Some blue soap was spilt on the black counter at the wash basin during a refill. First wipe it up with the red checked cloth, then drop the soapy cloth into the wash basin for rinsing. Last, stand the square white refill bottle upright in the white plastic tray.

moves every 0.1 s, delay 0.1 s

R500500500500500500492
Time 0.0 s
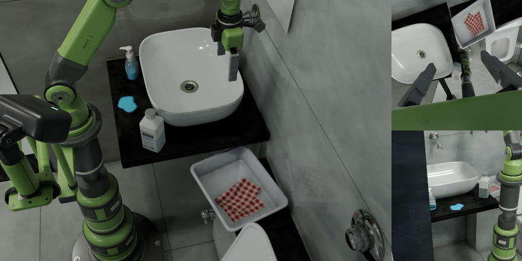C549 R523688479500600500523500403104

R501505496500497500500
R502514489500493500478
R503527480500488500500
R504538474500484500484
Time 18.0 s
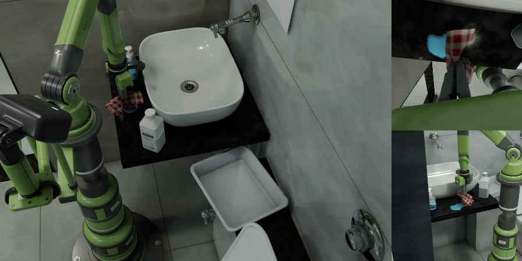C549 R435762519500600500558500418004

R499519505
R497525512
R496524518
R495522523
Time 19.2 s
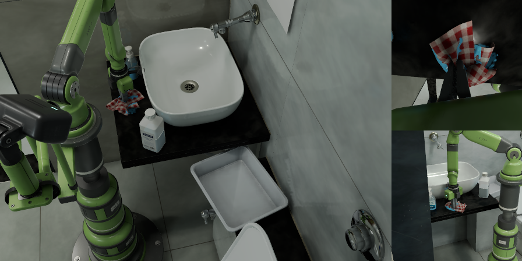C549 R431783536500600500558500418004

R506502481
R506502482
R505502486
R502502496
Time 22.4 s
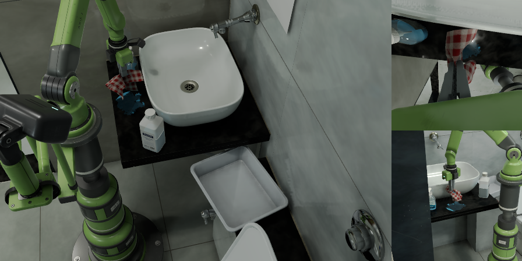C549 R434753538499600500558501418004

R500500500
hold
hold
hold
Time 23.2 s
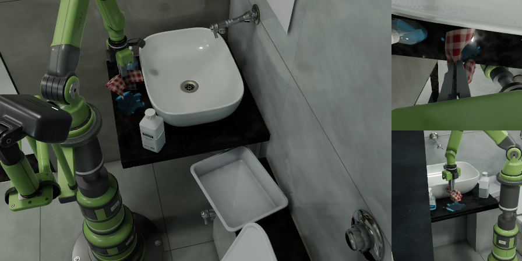C549 R434753538499600500558501418004

hold
hold
hold
hold
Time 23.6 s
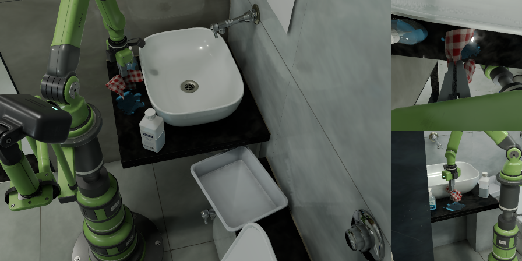C549 R434753538499600500558501418004

hold
hold
hold
hold
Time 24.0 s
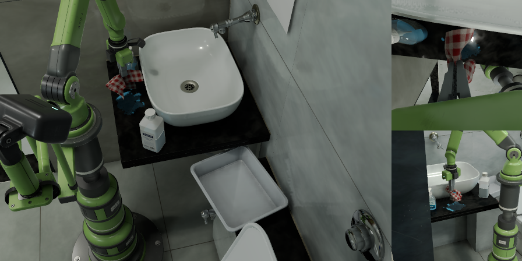C549 R434753538499600500558501418004

hold
hold
hold
hold
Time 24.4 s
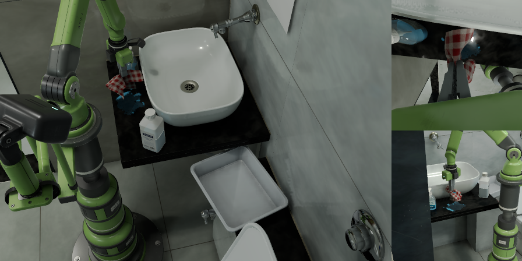C549 R434753538499600500558501418004

hold
hold
hold
hold
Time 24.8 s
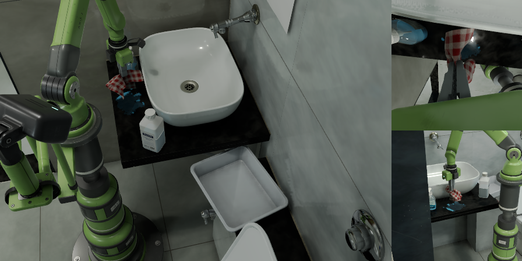C549 R434753538499600500558501418004

hold
hold
hold
hold
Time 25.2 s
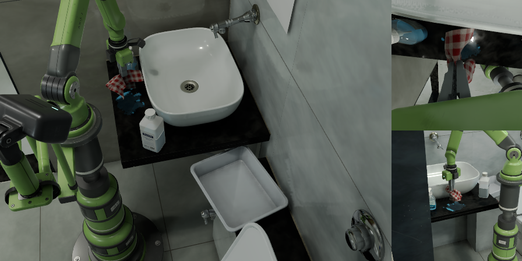C549 R434753538499600500558501418004

hold
hold
hold
hold
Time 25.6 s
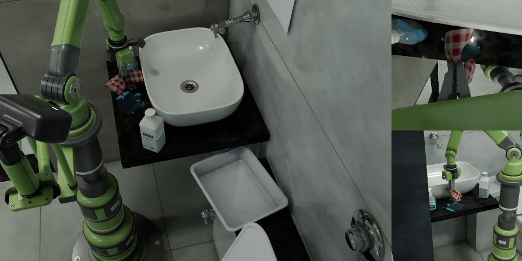C549 R434753538499600500558501418004

hold
hold
hold
hold
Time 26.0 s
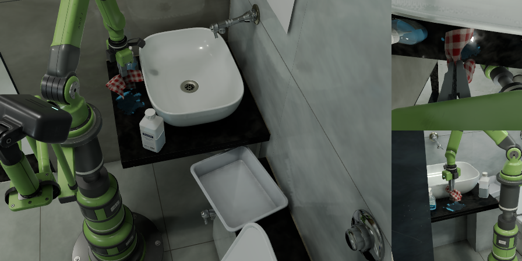C549 R434753538499600500558501418004

hold
hold
hold
hold
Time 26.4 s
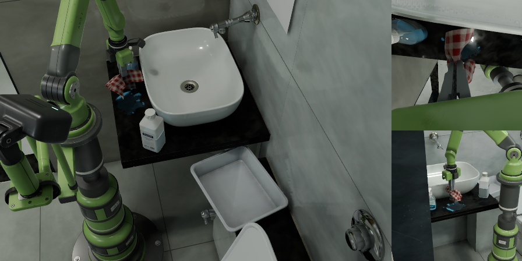C549 R434753538499600500558501418004

hold
hold
hold
hold
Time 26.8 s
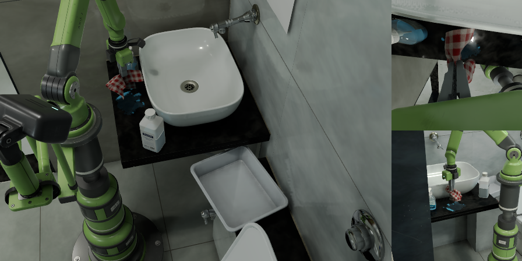C549 R434753538499600500558501418004

hold
hold
hold
hold
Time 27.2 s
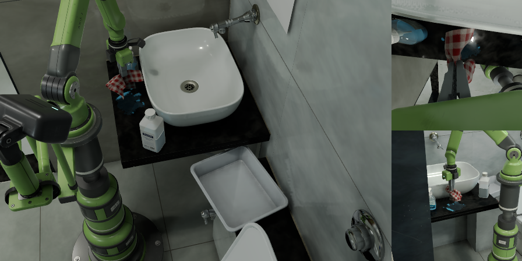C549 R434753538499600500558501418004

hold
hold
hold
hold
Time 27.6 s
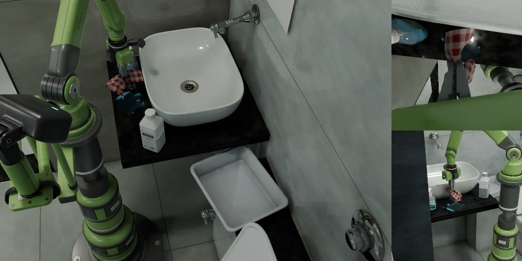C549 R434753538499600500558501418004

hold
hold
hold
hold
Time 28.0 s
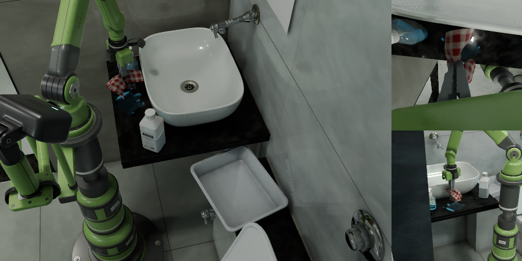C549 R434753538499600500558501418004

hold
hold
R501510497
R503520494500500499500
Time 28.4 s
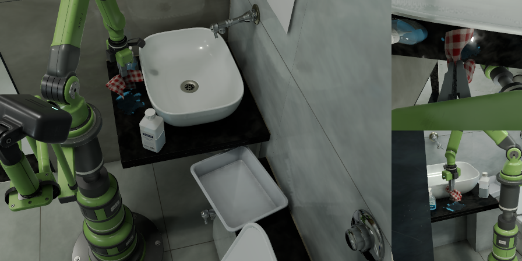C549 R434753538499600500558501418004

R504532491
R504537493
R501536502
R498530513
